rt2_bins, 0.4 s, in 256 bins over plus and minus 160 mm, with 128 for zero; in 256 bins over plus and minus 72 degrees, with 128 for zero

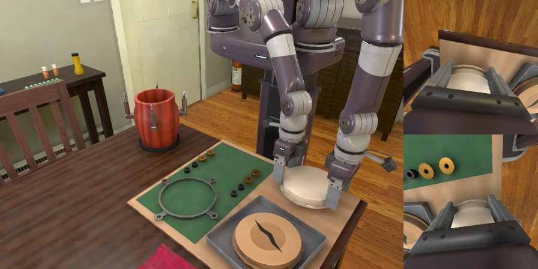R 259 276 49, 0 0 -100, -99 -11 0, 78. L 244 430 50, 0 1 -100, 99 11 0, 79. Base. Camera 895 634 597, -56 -65 -51, -75 67 -3

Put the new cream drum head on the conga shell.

0 132 111 189 128 128 128 44 132 111 190 128 128 128 42 128 128 128
